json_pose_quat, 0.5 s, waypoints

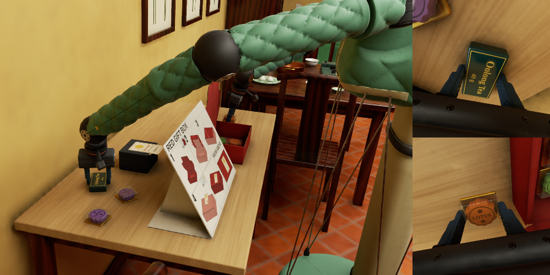R 574 -247 74, 21 0 -98, 3 100 1, 57. L 912 389 19, 8 -20 -98, 92 39 0, 54. Base. Camera 341 1454 696, 18 -90 -39, -97 -22 6
{"right": {"position": [0.574, -0.247, 0.074], "rotation": [0.105, 0.017, 0.994, 0.001], "gripper": 0.057}, "left": {"position": [0.912, 0.389, 0.019], "rotation": [0.088, 0.551, 0.828, -0.060], "gripper": 0.054}, "base": [0.000, 0.000, 0.000]}

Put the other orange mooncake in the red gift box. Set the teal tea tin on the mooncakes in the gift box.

{"right": {"position": [0.540, -0.154, 0.135], "rotation": [0.106, 0.009, 0.994, 0.001], "gripper": 0.044}, "left": {"position": [0.912, 0.389, 0.020], "rotation": [0.088, 0.551, 0.828, -0.059], "gripper": 0.041}}
